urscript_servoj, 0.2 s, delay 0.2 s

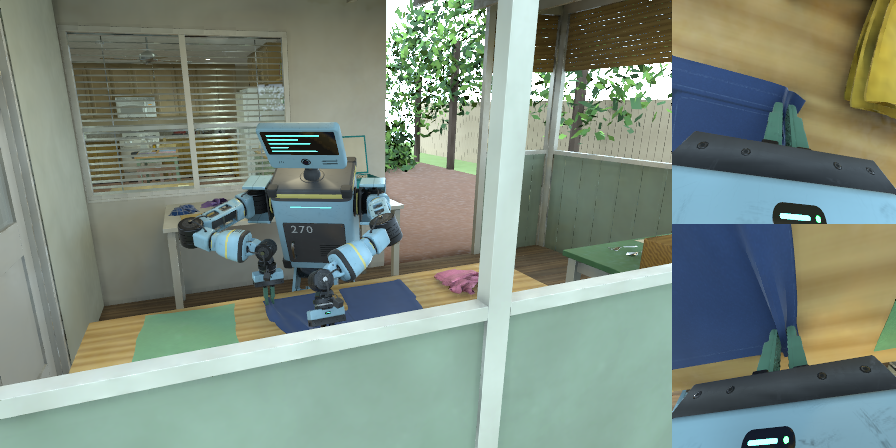R joints 102 39 -99 126 71 -82 61, 362 -134 814, 0 0 -100, 48 -88 0, 11. L joints 113 15 -112 65 70 -65 89, 678 154 819, 38 20 -90, 47 -88 1, 6. Torso joints 412. Base. Camera 1880 349 1547, -95 -14 -26, -14 99 -2
servoj([1.7849, 0.6763, -1.7274, 2.2000, 1.2323, -1.4352, 1.0627]) # right
rq_move(230) # right
servoj([1.9788, 0.2601, -1.9568, 1.1342, 1.2263, -1.1301, 1.5461]) # left
rq_move(240) # left
set_torso([0.412])
set_base([0.000, 0.000, 0.0000])

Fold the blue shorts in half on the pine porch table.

servoj([1.7964, 0.6697, -1.7166, 2.2107, 1.2518, -1.4509, 1.0699]) # right
rq_move(242) # right
servoj([1.9848, 0.2722, -1.9553, 1.1484, 1.2255, -1.1367, 1.5543]) # left
rq_move(245) # left
set_base([0.000, 0.000, 0.0001])
